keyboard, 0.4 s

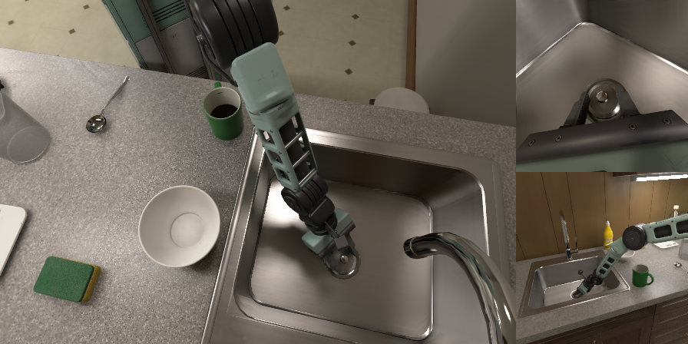R 188 727 56, 48 69 -55, -75 0 -66, 47. Camera 753, -3 93 36, 100 3 0

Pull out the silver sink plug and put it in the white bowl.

> d1
